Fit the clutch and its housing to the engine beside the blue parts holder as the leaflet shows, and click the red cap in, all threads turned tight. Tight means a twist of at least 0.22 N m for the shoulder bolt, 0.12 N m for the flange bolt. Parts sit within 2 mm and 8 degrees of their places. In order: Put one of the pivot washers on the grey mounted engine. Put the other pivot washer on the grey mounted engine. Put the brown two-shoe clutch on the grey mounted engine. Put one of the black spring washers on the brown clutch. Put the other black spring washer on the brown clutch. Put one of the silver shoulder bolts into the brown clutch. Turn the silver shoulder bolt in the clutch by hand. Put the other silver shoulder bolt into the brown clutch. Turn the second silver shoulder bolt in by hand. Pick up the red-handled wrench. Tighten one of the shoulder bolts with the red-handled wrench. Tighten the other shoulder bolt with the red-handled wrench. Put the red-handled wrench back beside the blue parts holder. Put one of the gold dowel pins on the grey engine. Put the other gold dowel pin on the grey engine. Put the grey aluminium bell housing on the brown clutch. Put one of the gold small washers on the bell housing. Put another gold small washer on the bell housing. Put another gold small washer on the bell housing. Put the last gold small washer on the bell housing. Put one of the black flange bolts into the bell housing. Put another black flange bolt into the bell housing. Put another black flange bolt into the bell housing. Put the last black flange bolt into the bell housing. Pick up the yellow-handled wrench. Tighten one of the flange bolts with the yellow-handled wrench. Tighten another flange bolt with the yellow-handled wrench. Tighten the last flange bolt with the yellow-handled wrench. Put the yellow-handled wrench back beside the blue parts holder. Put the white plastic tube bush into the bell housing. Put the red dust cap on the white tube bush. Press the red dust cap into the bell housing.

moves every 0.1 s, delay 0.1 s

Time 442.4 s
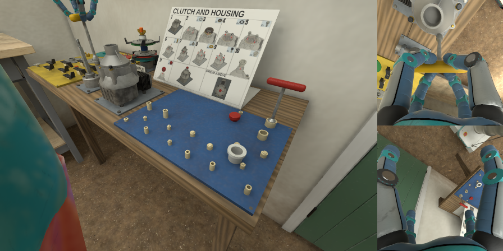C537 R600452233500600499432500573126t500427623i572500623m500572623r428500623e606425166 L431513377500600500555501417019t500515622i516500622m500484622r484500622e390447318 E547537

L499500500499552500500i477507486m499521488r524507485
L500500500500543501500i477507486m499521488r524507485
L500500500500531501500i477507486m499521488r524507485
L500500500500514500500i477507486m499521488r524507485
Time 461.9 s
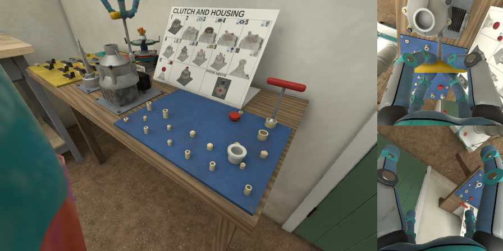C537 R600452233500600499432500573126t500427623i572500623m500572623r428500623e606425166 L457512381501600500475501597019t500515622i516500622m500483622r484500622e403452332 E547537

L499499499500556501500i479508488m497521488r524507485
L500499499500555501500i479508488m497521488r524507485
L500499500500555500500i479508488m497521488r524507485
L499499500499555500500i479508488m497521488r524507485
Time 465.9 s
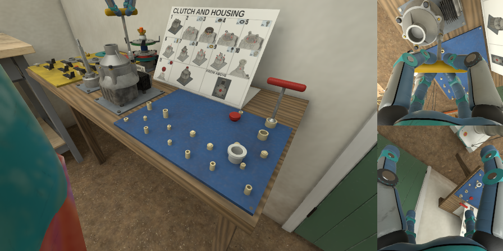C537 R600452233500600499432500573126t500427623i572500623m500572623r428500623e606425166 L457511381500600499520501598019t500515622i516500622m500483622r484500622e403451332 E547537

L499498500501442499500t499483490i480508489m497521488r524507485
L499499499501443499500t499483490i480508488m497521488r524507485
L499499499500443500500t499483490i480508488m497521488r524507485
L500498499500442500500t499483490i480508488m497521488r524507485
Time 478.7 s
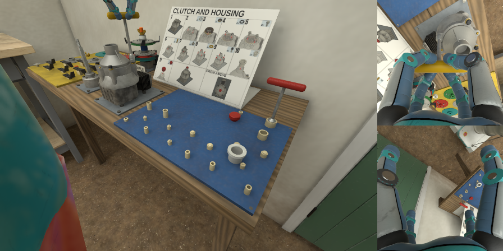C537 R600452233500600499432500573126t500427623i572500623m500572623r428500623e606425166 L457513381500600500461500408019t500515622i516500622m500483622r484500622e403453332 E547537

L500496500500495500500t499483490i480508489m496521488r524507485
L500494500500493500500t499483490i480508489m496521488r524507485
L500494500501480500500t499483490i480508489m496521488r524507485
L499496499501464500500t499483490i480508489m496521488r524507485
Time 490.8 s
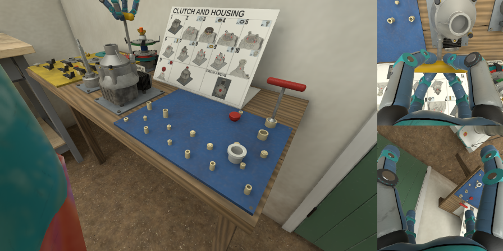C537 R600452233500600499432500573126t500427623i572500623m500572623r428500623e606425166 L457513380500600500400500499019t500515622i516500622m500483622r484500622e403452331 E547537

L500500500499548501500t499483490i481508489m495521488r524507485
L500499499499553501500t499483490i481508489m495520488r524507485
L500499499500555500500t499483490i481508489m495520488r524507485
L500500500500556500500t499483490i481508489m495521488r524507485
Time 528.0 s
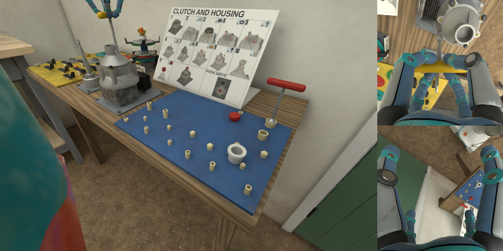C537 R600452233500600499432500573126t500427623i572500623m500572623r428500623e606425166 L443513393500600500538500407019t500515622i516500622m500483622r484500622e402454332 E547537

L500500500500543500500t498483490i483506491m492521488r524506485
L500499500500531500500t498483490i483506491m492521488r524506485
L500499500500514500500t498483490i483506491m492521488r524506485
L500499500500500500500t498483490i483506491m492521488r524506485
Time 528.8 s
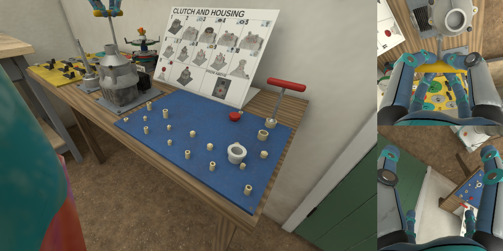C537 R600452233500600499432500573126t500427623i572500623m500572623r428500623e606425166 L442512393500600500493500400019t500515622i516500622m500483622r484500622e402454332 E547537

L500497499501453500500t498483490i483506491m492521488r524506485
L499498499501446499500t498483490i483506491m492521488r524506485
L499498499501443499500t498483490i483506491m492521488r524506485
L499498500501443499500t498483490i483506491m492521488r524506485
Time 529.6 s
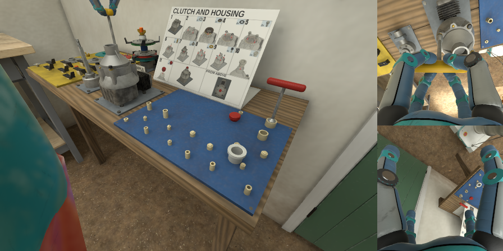C537 R600452233500600499432501573126t500427623i572500623m500572623r428500623e606425166 L442512393500600500600500493019t500515622i516500622m500483622r484500622e402454332 E547537

L500498499501443499500t498483490i483506491m492521488r524506485
L499498500501442499500t498483490i483506491m492521488r524506485
L499498500500442500500t498483490i483506491m492521488r524506485
L499499499500443500500t498483490i483506491m492521488r524506485
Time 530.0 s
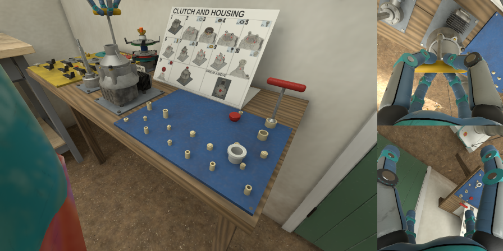C537 R600452233500600499432500573126t500427623i572500623m500572623r428500623e606425166 L442512393500600500571500570019t500515622i516500622m500483622r484500622e402454331 E547537

L499499499501443499500t498483490i483506491m492521488r524506485
L499498499501442499500t498483490i483506491m492521488r524506485e501495499
L499498499501442500500t498483490i483506491m492521488r524506485
L500497500501443500500t498483490i483506491m492521488r524506485
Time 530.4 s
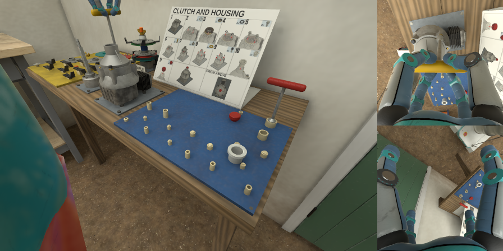C537 R600452233500600499432501573126t500427623i572500623m500572623r428500623e606425166 L442511393500600500494500600019t500515622i516500622m500483622r484500622e402453331 E547537

L499499499500443499500t498483490i483506491m492521488r524506485
L499499499500442499500t498483490i483506491m492521488r524506485
L499499499500442500500t498483490i483506490m492520488r524506484
L500498500501443500500t498483490i483506490m492520488r524506484
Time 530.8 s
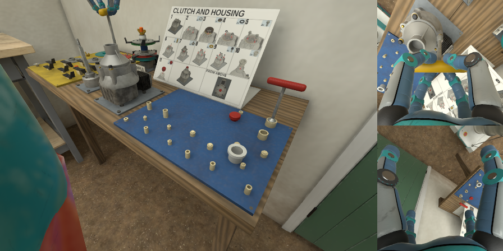C537 R600452233500600499432500573126t500427623i572500623m500572623r428500623e606425166 L442511392500600500421500562019t500515622i516500622m500483622r484500622e402453331 E547537

L500498500501443499500t498483490i483506491m492521488r524506485
L499498499501444499500t498483490i483506491m492520488r524506485
L499498499500454500500t498483490i483506491m492520488r524506485
L500499499500467500500t498483490i483506491m492520488r524506485
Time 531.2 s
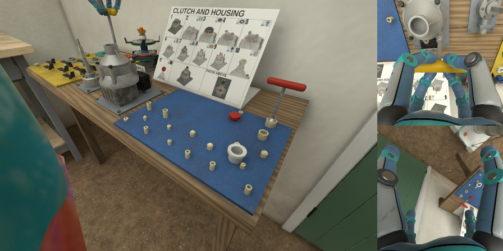C537 R600452233500600499432501573126t500427623i572500623m500572623r428500623e606425166 L442511392500600500401500485019t500515622i516500622m500483622r484500622e402453331 E547537

L500499500500482500500t498483490i483506491m492520488r524506485
Lt498483490i483506491m492520488r524506485
Lt498483490i483506491m492520489r524506485
Lt498483490i483506491m492520489r524506485
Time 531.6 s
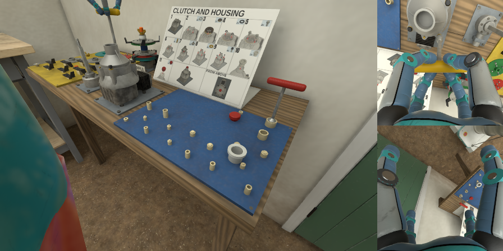C537 R600452233500600499432500573126t500427623i572500623m500572623r428500623e606425166 L442511393500600500407500463019t500515622i516500622m500483622r484500622e402453332 E547537

Lt498483490i483506491m492520489r524506485
Lt498483490i483506491m492520488r524506485
L500499499t498483490i483506491m492520488r524506485
L500500499501500499500t498483490i483506491m492520489r524506485
L500502499t498483490i483506491m492520489r524506485
L499502499t498483490i483506491m492520489r524506485
L499503499t498483490i483506491m492520489r524506485
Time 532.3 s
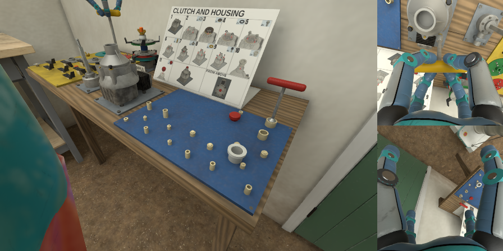C537 R600452233500600499432500573126t500427623i572500623m500572623r428500623e606425166 L442512392500600500407501463019t500515622i516500622m500483622r484500622e402453331 E547537

Lt498483490i483506491m492520488r524506485
Lt498483490i483506491m492520488r524506485
Lt498483490i483506491m492520489r524506485
Lt498483490i483506491m492520489r524506485
L500500500500501500500t498483490i483506491m492520489r524506485
L500499500500511500500t498483490i483506491m492520489r524506485
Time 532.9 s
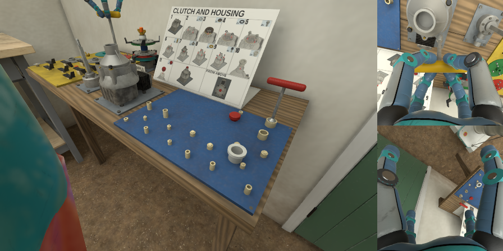C537 R600452233500600499432500573126t500427623i572500623m500572623r428500623e606425166 L442513392500600500407501463019t500515622i516500622m500483622r484500622e402453331 E547537

L500499500499523500500t498483490i483506491m492520489r524506485
L500499500499537501500t498483490i483506491m492520489r524506485
L500499500500548501500t498483490i483506491m492520489r524506485
L501499500500553500500t498483490i483506491m492520489r524506485
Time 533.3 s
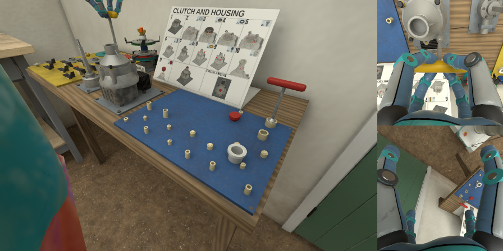C537 R600452233500600499432500573126t500427623i572500623m500572623r428500623e606425166 L442513393500600500400500503019t500515622i516500622m500483622r484500622e402453332 E547537

L500499500499555500500t498483490i483506491m492520489r524506485
L500499500499556500500t498483490i483506491m492520489r524506485
L500499500500556500500t498483490i483506491m492520489r524506485
L500499499500555500500t498483490i483506491m492520488r524506485
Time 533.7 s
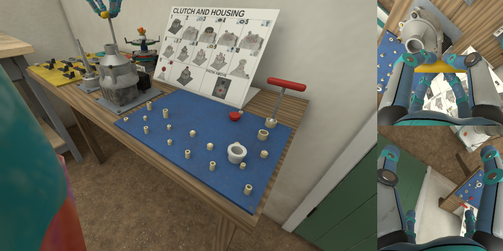C537 R600452233500600499432500573126t500427623i572500623m500572623r428500623e606425166 L443513393500600500434501575019t500515622i516500622m500483622r484500622e403454332 E547537

L500499499500555501500t498483490i483506491m492520488r524506485
L500499499499555501500t498483490i483506491m492520489r524506485
L500499499499556500500t498483490i483506491m492520489r524506485
L499499500499556500500t498483490i483506491m492520489r524506485
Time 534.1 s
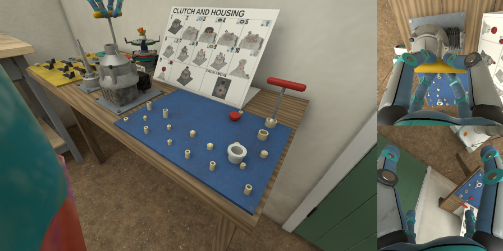C537 R600452233500600499432500573126t500427623i572500623m500572623r428500623e606425166 L443513393500600499509501600019t500515622i516500622m500483622r484500622e403454332 E547537

L499499500500555500500t498483490i483506491m492520489r524506485
L500499499500555500500t498483490i483506491m492520488r524506485
L500499499500556501500t498483490i483506491m492520488r524506485
L499499500499556501500t498483490i483506491m492520489r524506485e502496500
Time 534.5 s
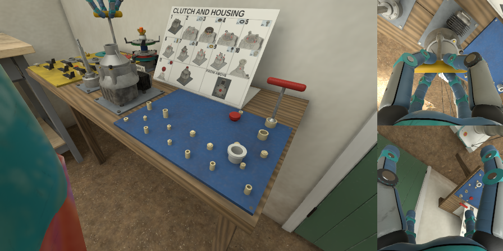C537 R600452233500600499432500573126t500427623i572500623m500572623r428500623e606425166 L443513393500600500579500561019t500515622i516500622m500483622r484500622e402454332 E547537

L499499500499555501500t498483490i483506491m492520489r524506485
L499499500499555500500t498483490i483506491m492520489r524506485
L499499499499555500500t498483490i483506491m492520489r524506485
L499499499500555500500t498483490i483506491m492520489r524506485
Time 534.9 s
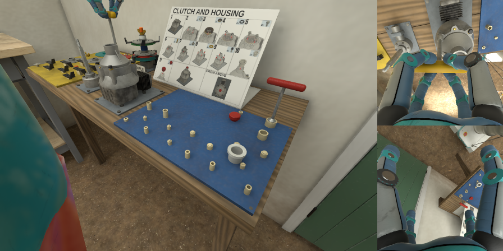C537 R600452233500600499432500573126t500427623i572500623m500572623r428500623e606425166 L443513393500600500599500484019t500515622i516500622m500483622r484500622e403453332 E547537

L500499500500556500500t498483490i483506491m492520489r524506485
L500499500499556501500t498483490i483506491m492520489r524506485
L500499500499555501500t498483490i483506491m492520489r524506485
L499499500500555500500t498483490i483506491m492520488r524506485
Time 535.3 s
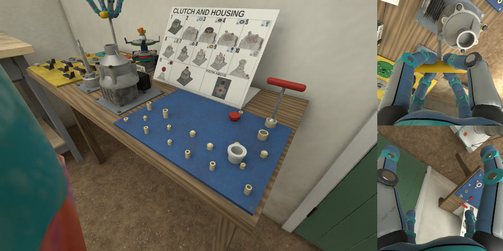C537 R600452233500600499432500573126t500427623i572500623m500572623r428500623e606425166 L443513393500600500556500417019t500515622i516500622m500483622r484500622e403454332 E547537

L499499499500553500500t498483490i483506491m492520488r524506485
L499499499500543501500t498483490i483506491m492520489r524506485
L500499500500530501500t498483490i483506491m492520489r524506485
Lt498483490i483506491m492520489r524506485
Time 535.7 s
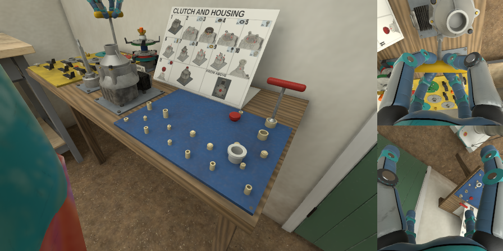C537 R600452233500600499432500573126t500427623i572500623m500572623r428500623e606425166 L443513393500600500490500401019t500515622i516500622m500483622r484500622e402454332 E547537

L500499500500500500500t498483490i483506491m492520488r524506485
L499497500500495500500t498483490i483506491m492520488r524506485
L499494499500492500500t498483490i483506491m492520489r524506485
L500494499500479499500t498483490i483506491m492520489r524506485
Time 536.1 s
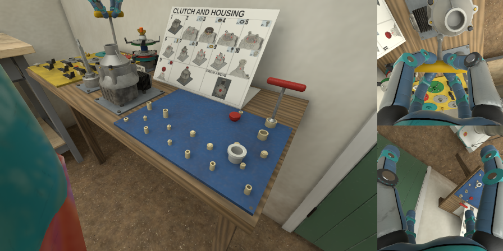C537 R600452233500600499432500573126t500427623i572500623m500572623r428500623e606425166 L443513393500600500488500401019t500515622i516500622m500483622r484500622e403454332 E547537

L500495499501464499500t498483490i483506491m492520489r524506485
L499497500501453500500t498483490i483506491m492520489r524506485
L499498500501446500500t498483490i483506491m492520489r524506485
L500499500501443499500t498483490i483506491m492520489r524506485
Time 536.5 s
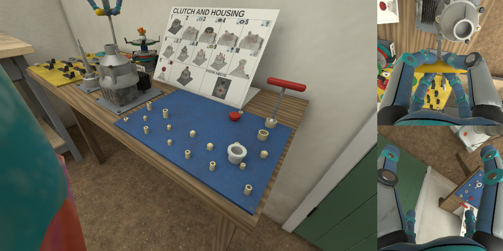C537 R600452233500600499432500573126t500427623i572500623m500572623r428500623e606425166 L443512393500600500542500409019t500515622i516500622m500483622r484500622e402454332 E547537

L500498499501443499500t498483490i483506491m492520489r524506485
L499498499501443499500t498483490i483506491m492520489r524506485
L499498499500442500500t498483490i483506491m492520488r524506485
L499499499500442499500t498483490i483506491m492520488r524506485
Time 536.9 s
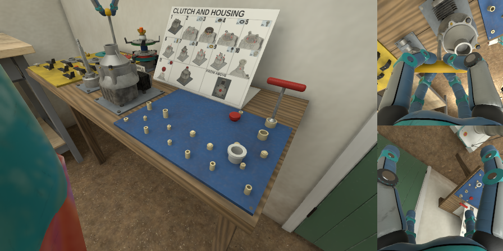C537 R600452233500600499432500573126t500427623i572500623m500572623r428500623e606425166 L443512393500600500596500472019t500515622i516500622m500483622r484500622e402454332 E547537

L500499500501443499500t498483490i483506491m492520489r524506485
L499498499501443500500t498483490i483506491m492520489r524506485
L499498499501442500500t498483490i483506491m492520489r524506485
L499498499501442500500t498483490i483506491m492520489r524506485
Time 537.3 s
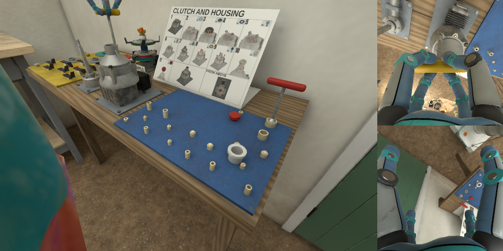C537 R600452233500600499432500573126t500427623i572500623m500572623r428500623e606425166 L443512393500600500584500554019t500515622i516500622m500483622r484500622e402454332 E547537

L499498500501443499500t498483490i483506491m492520489r524506485
L499498499500443499500t498483490i483506491m492520489r524506485
L499499499500442499500t498483490i483506491m492520489r524506485
L500499499501442500500t498483490i483506491m492520489r524506485
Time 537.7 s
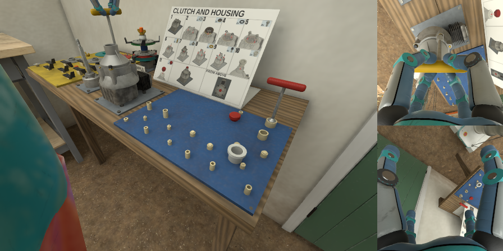C537 R600452233500600499432500573126t500427623i572500623m500572623r428500623e606425166 L442511392500600499515500599019t500515622i516500622m500483622r484500622e402454332 E547537

L500498499501443500500t498483490i483506491m492520489r524506485
L499498499501443499500t498483490i483506491m492520489r524506485
L499499500500442499500t498483490i483506491m492520489r524506485
L499499500500442499500t498483490i483506491m492520489r524506485
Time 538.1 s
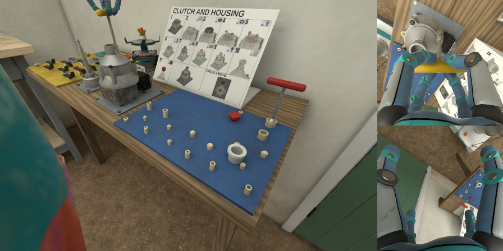C537 R600452233500600499432500573126t500427623i572500623m500572623r428500623e606425166 L442512392500600500436500577019t500515622i516500622m500483622r484500622e402454331 E547537

L500498499500443500500t498483490i483506491m492520489r524506485
L500498499501443500500t498483490i483506491m492520489r524506485
L500498499501445500500t498483490i483506491m492520489r524506485e501496499
L499498499500454499500t498483490i483506491m492520489r524506485
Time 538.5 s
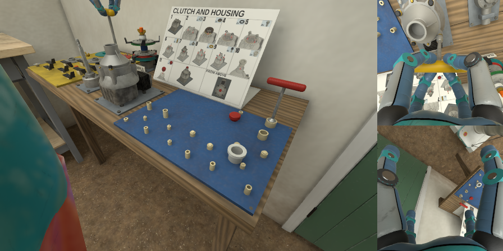C537 R600452233500600499432500573126t500427623i572500623m500572623r428500623e606425166 L442512392500600500400500503019t500515622i516500622m500483622r484500622e402454331 E547537

L499498499500466499500t498483490i483506491m492520489r524506485
L498499499500482500500t498483490i483506491m492520489r524506485
L499499500500494500500t498483490i483506491m492520489r524506485
Lt498483490i483506491m492520489r524506485
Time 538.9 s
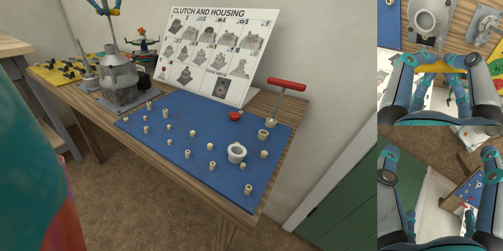C537 R600452233500600499432500573126t500427623i572500623m500572623r428500623e606425166 L442511392500600500407500463019t500515622i516500622m500483622r484500622e402453331 E547537

Lt498483490i483506491m492520489r524506485
L500498499t498483490i483506491m492520489r524506485
Lt498483490i483506491m492520489r524506485
Lt498483490i483506491m492520489r524506485
Lt498483490i483506491m492520489r524506485
L499500500t498483490i483506491m492520489r524506485
L499501499t498483490i483506491m492520489r524506485
L499502499t498483490i483506491m492520489r524506485
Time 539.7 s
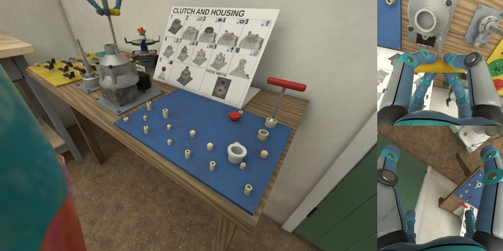C537 R600452233500600499432500573126t500427623i572500623m500572623r428500623e606425166 L442512392500600500407500463019t500515622i516500622m500483622r484500622e402453331 E547537

L499503499t498483490i483506491m492520489r524506485
L500502500t498483490i483506491m492520489r524506485
L500500500t498483490i483506491m492520489r524506485
Lt498483490i483506491m492520489r524506485
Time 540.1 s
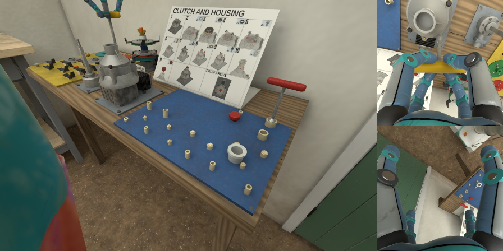C537 R600452233500600499432500573126t500427623i572500623m500572623r428500623e606425166 L442513392500600500407500462019t500515622i516500622m500483622r484500622e402453331 E547537

Lt498483490i483506491m492520489r524506485
Lt498483490i483506491m492520489r524506485
L499500499500506500500t498483490i483506491m492520489r524506485
L500499500500517500500t498483490i483506491m492520489r524506485
L500499500500530501500t498483490i483506491m492520489r524506486
L500499500500543501500t498483489i483506490m492520488r524506485
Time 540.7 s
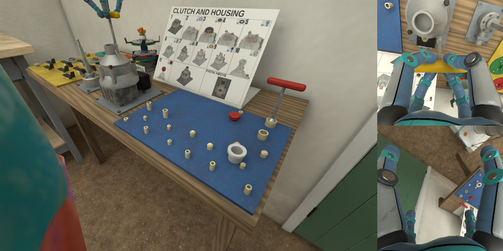C537 R600452233500600499432500573126t500427623i572500623m500572623r428500623e606425166 L442513392500600500404500473019t500515622i516500622m500483622r484500622e402453331 E547537

L500499500500551500500t498483490i483506491m492520489r524506485
L500499500499554500500t498483490i483506491m492520489r524506485
L500499500499555500500t498483490i483506491m492520489r524506485
L500499500500556500500t498483490i483506491m492520489r524506485
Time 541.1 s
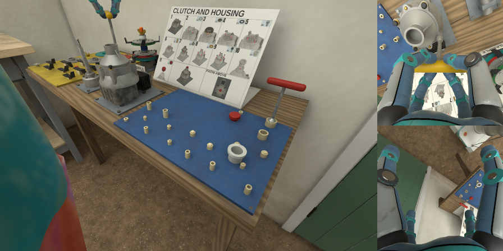C537 R600452233500600499432500573126t500427623i572500623m500572623r428500623e606425166 L442513393500600500409500542019t500515622i516500622m500483622r484500622e402453332 E547537

L500499499500556501500t498483490i483506491m492520489r524506485
L500499499500555501500t498483490i483506491m492520489r524506485
L500499499499555500500t498483490i483506491m492520489r524506485
L500499500499556500500t498483490i483506491m492520489r524506485
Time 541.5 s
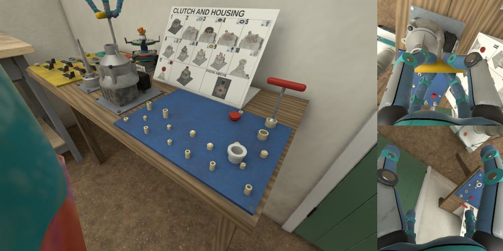C537 R600452233500600499432500573126t500427623i572500623m500572623r428500623e606425166 L443513393500600500469500595019t500515622i516500622m500483622r484500622e402454332 E547537

L499499500499556500500t498483490i483506491m492520489r524506485
L499500499500555501500t498483490i483506491m492520489r524506485
L500499499500555501500t498483490i483506491m492520489r524506485
L500499499499556500500t498483490i483506491m492520489r524506485
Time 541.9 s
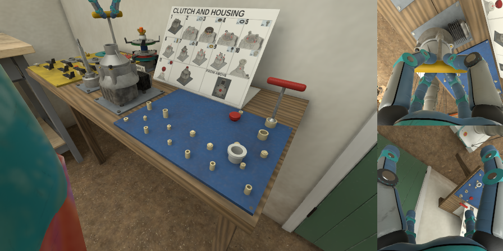C537 R600452233500600499432500573126t500427623i572500623m500572623r428500623e606425166 L442513393500600500548500588019t500515622i516500622m500483622r484500622e402454332 E547537

L499500500499556500500t498483490i483506491m492520489r524506485
L499499500499555501500t498483490i483506491m492520489r524506485
L499499499500555501500t498483490i483506491m492520489r524506485
L500500500500556500500t498483490i483506490m492520488r524506485
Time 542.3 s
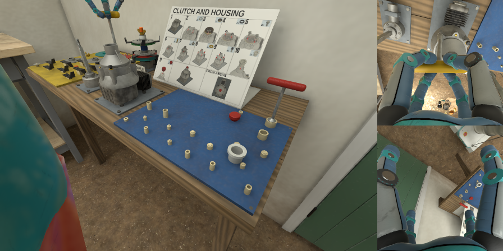C537 R600452233500600499432500573126t500427623i572500623m500572623r428500623e606425166 L442513393500600500597500525019t500515622i516500622m500483622r484500622e402454332 E547537

L499499499499556500500t498483490i483506490m492520488r524506485
L499499499499555501500t498483490i483506491m492520489r524506485
L499499500500555501500t498483490i483506491m492520489r524506485e501497500
L500499500500556500500t498483490i483506491m492520489r524506485
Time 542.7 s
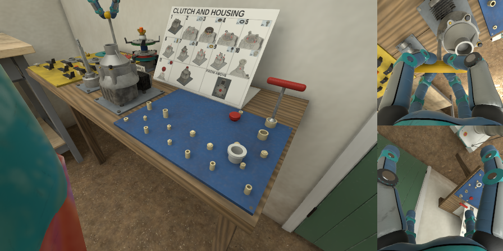C537 R600452233500600499432500573126t500427623i572500623m500572623r428500623e606425166 L442513393500600500584500446019t500515622i516500622m500483622r484500622e402454332 E547537

L500499500499555500500t498483490i483506491m492520489r524506485
L499499500499554501500t498483490i483506491m492520489r524506485
L499499500500548501500t498483490i483506491m492520489r524506485
L500499499500538500500t498483490i483506491m492520489r524506485
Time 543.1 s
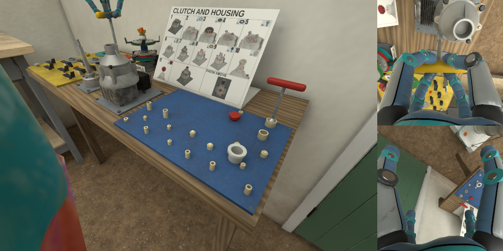C537 R600452233500600499432500573126t500427623i572500623m500572623r428500623e606425166 L443513393500600500519500402019t500515622i516500622m500483622r484500622e403454332 E547537

L500499499500522500500t498483490i483506491m492520489r524506485
L499499500500506500500t498483490i483506491m492520489r524506485
L499498500500496500500t498483490i483506491m492520489r524506485
L500495500500495500500t498483490i483506491m492520488r524506485
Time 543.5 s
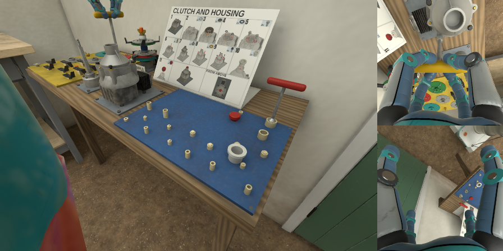C537 R600452233500600499432500573126t500427623i572500623m500572623r428500623e606425166 L442513393500600500483500401019t500515622i516500622m500483622r484500622e402454332 E547537

L500493500500487500500t498483490i483506491m492520488r524506485
L500494499501472500500t498483490i483506491m492520489r524506485
L500497499501457500500t498483490i483506491m492520489r524506485
L499498499501448499500t498483490i483506491m492520489r524506485
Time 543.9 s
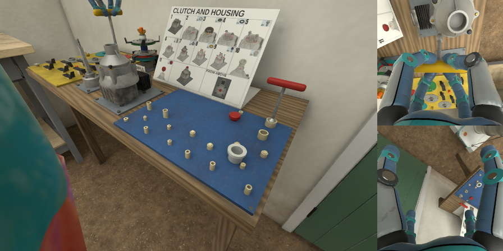C537 R600452233500600499432500573126t500427623i572500623m500572623r428500623e606425166 L443512393500600500506500400019t500515622i516500622m500483622r484500622e402454332 E547537

L499499500501444499500t498483490i483506491m492520489r524506485
L499498500500443499500t498483490i483506491m492520489r524506485
L499498499500443499500t498483490i483506491m492520489r524506485
L499499499501443500500t498483490i483506491m492520489r524506485
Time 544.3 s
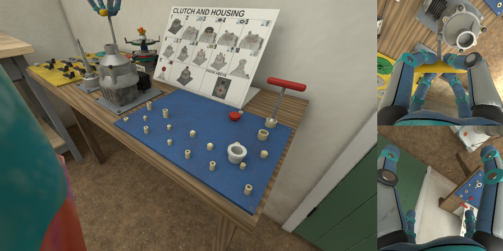C537 R600452233500600499432500573126t500427623i572500623m500572623r428500623e606425166 L442512393500600500576500435019t500515622i516500622m500483622r484500622e402454332 E547537

L499499499501442500500t498483490i483506491m492520489r524506485
L500498499501442499500t498483490i483506491m492520489r524506485
L500498500501443499500t498483490i483506491m492520489r524506485
L499498500500443500500t498483490i483506491m492520489r524506485
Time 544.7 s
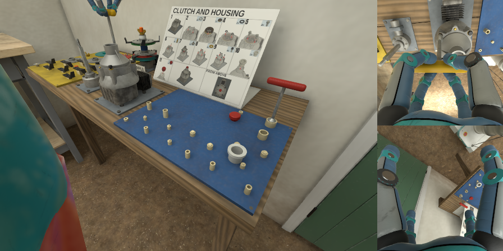C537 R600452233500600499432500573126t500427623i572500623m500572623r428500623e606425166 L442512393500600500599500514019t500515622i516500622m500483622r484500622e402454332 E547537

L499499499500442500500t498483490i483506491m492520489r524506485
L500499499501442499500t498483490i483506491m492520489r524506485
L499498499501443499500t498483490i483506491m492520489r524506485
L499498499501443500500t498483490i483506491m492520489r524506485
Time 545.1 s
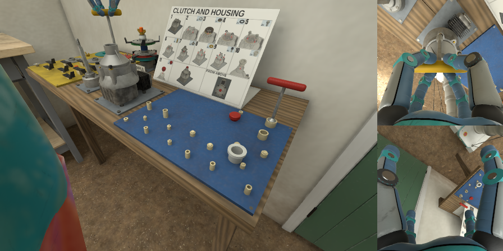C537 R600452233500600499432500573126t500427623i572500623m500572623r428500623e606425166 L442512393500600500555500584019t500515622i516500622m500483622r484500622e402454332 E547537

L499498500500442500500t498483490i483506491m492520489r524506485
L500499500500442499500t498483490i483506491m492520489r524506485e501497500
L500499499501443499500t498483490i483506491m492520489r524506485
L500498499501443500500t498483490i483506491m492520489r524506485
